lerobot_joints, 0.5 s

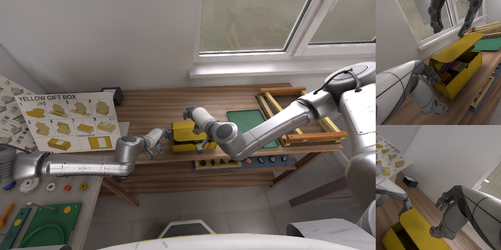R joints 73 52 -113 132 -20 -70 116, 534 -48 204, 42 21 -88, 80 37 47, 52, tips 13 17 134, 25 85 135, 7 85 135, -11 86 131. L joints 45 53 -90 119 -10 -42 99, 517 63 76, 8 -32 -95, -90 39 -21, 59, tips 12 -13 134, 24 -88 135, 6 -89 135, -11 -88 131. Torso joints 808. Base. Camera 132 -4 701, 62 -5 -78, -8 -100 0
{"right_j1.pos": 72.8, "right_j2.pos": 52.0, "right_j3.pos": -113.2, "right_j4.pos": 131.7, "right_j5.pos": -20.4, "right_j6.pos": -70.1, "right_j7.pos": 115.8, "right_grip.pos": 50, "right_thumb_x.pos": 13.1, "right_thumb_y.pos": 16.8, "right_thumb_z.pos": 133.8, "right_index_x.pos": 25.2, "right_index_y.pos": 84.9, "right_index_z.pos": 135.4, "right_middle_x.pos": 6.7, "right_middle_y.pos": 84.9, "right_middle_z.pos": 135.3, "right_ring_x.pos": -11.3, "right_ring_y.pos": 85.8, "right_ring_z.pos": 131.2, "left_j1.pos": 45.2, "left_j2.pos": 52.8, "left_j3.pos": -90.4, "left_j4.pos": 118.7, "left_j5.pos": -9.6, "left_j6.pos": -42.5, "left_j7.pos": 99.4, "left_grip.pos": 57, "left_thumb_x.pos": 12.4, "left_thumb_y.pos": -12.8, "left_thumb_z.pos": 134.1, "left_index_x.pos": 24.5, "left_index_y.pos": -87.9, "left_index_z.pos": 135.4, "left_middle_x.pos": 6.4, "left_middle_y.pos": -88.8, "left_middle_z.pos": 135.2, "left_ring_x.pos": -11.1, "left_ring_y.pos": -88.4, "left_ring_z.pos": 130.8, "t1.pos": 808.2, "forward.pos": 0.0, "left.pos": 0.0, "turn_left.pos": 0.0}

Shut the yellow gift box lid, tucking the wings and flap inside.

{"right_j1.pos": 71.7, "right_j2.pos": 45.6, "right_j3.pos": -112.9, "right_j4.pos": 130.4, "right_j5.pos": -18.0, "right_j6.pos": -78.3, "right_j7.pos": 115.3, "right_grip.pos": 50, "right_thumb_x.pos": 13.3, "right_thumb_y.pos": 16.9, "right_thumb_z.pos": 133.9, "right_index_x.pos": 25.1, "right_index_y.pos": 84.3, "right_index_z.pos": 135.5, "right_middle_x.pos": 6.7, "right_middle_y.pos": 84.8, "right_middle_z.pos": 135.3, "right_ring_x.pos": -11.3, "right_ring_y.pos": 85.5, "right_ring_z.pos": 131.2, "left_j1.pos": 43.9, "left_j2.pos": 51.8, "left_j3.pos": -90.1, "left_j4.pos": 116.4, "left_j5.pos": -10.4, "left_j6.pos": -41.2, "left_j7.pos": 99.3, "left_grip.pos": 57, "left_thumb_x.pos": 12.2, "left_thumb_y.pos": -13.0, "left_thumb_z.pos": 134.1, "left_index_x.pos": 24.7, "left_index_y.pos": -88.1, "left_index_z.pos": 135.5, "left_middle_x.pos": 6.3, "left_middle_y.pos": -88.1, "left_middle_z.pos": 135.2, "left_ring_x.pos": -11.1, "left_ring_y.pos": -88.6, "left_ring_z.pos": 130.8, "t1.pos": 808.5, "forward.pos": 0.0, "left.pos": 0.0, "turn_left.pos": 0.0}
